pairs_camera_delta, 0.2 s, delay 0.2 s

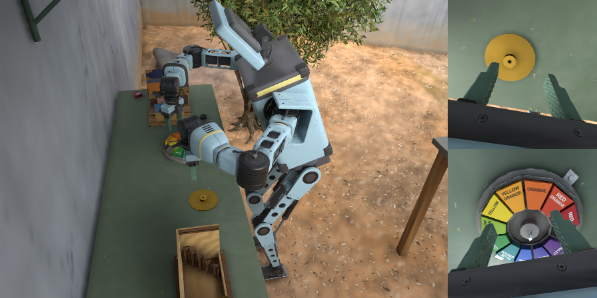R -231 -116 1729, 1 80 60, 52 -52 68, 74. L -120 85 1423, 0 80 61, -14 -60 79, 62. Base. Camera 1071, -1 -80 -61

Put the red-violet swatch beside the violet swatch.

R: position x=-52 y=-71 z=+54 rotation rx=+0.7 ry=+28.0 rz=+21.5 | L: position x=+0 y=+0 z=+0 | base forward=+0 left=+0 turn_left=+0.0
